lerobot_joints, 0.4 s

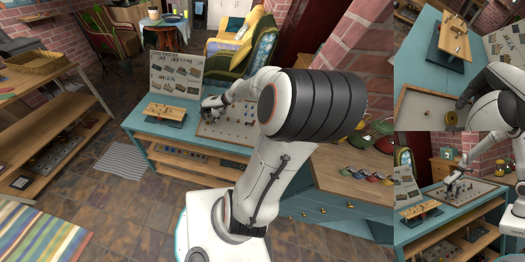R joints 12 9 118 36 51 -107, 573 21 47, 1 1 -100, 67 74 1, 20, tips 22 37 176, 22 95 178, 9 62 104, -14 57 93, -30 55 84. Torso joints 434. Base. Head -6 51. Camera 16 149 645, 62 -6 -78, -10 -100 0
{"j1.pos": 12.2, "j2.pos": 8.7, "j3.pos": 117.6, "j4.pos": 35.7, "j5.pos": 51.4, "j6.pos": -107.1, "grip.pos": 15, "thumb_x.pos": 21.5, "thumb_y.pos": 37.2, "thumb_z.pos": 176.2, "index_x.pos": 21.6, "index_y.pos": 95.0, "index_z.pos": 178.1, "middle_x.pos": 9.1, "middle_y.pos": 61.6, "middle_z.pos": 104.5, "ring_x.pos": -13.7, "ring_y.pos": 57.3, "ring_z.pos": 92.9, "little_x.pos": -30.2, "little_y.pos": 55.4, "little_z.pos": 84.1, "t1.pos": 434.3, "forward.pos": 0.0, "left.pos": 0.0, "turn_left.pos": 0.0, "pan.pos": -5.7, "tilt.pos": 51.3}

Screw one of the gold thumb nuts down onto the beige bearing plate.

{"j1.pos": 12.2, "j2.pos": 10.1, "j3.pos": 118.6, "j4.pos": 38.2, "j5.pos": 49.5, "j6.pos": -109.2, "grip.pos": 15, "thumb_x.pos": 21.4, "thumb_y.pos": 36.9, "thumb_z.pos": 176.7, "index_x.pos": 21.4, "index_y.pos": 95.6, "index_z.pos": 178.5, "middle_x.pos": 8.2, "middle_y.pos": 61.7, "middle_z.pos": 105.1, "ring_x.pos": -13.8, "ring_y.pos": 57.4, "ring_z.pos": 94.3, "little_x.pos": -30.0, "little_y.pos": 55.5, "little_z.pos": 85.5, "t1.pos": 434.3, "forward.pos": 0.0, "left.pos": 0.0, "turn_left.pos": 0.0, "pan.pos": -5.8, "tilt.pos": 51.3}
